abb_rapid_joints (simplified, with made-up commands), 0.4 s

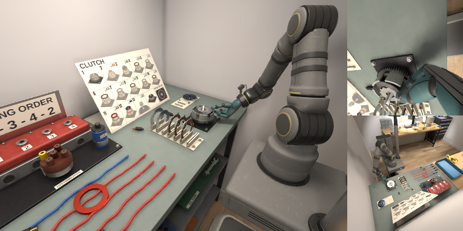R joints 54 20 -6 132 66 63 43, 369 -161 65, 86 50 -1, -8 13 -99, 0, tips 13 33 105, 14 45 106, 5 37 53. Torso joints 493. Base. Camera 121 536 452, 48 -72 -51, -82 -57 3
MoveAbsJ [54.3,19.5,-5.7,131.7,66.4,62.6,43.3], v10, fine, tool0;
g_MoveTo 0.0;
Set_thumb [13.4,33.2,104.9];
Set_index [14.4,44.9,106.0];
Set_middle [5.5,37.4,52.7];
Set_torso [493.1];
Set_base [0.0,0.0,0.0];

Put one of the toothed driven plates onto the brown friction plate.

MoveAbsJ [54.3,19.2,-5.9,131.2,65.9,63.1,44.2], v20, fine, tool0;
Set_thumb [13.2,29.3,103.8];
Set_index [14.4,47.4,105.1];
Set_middle [5.5,36.9,53.4];
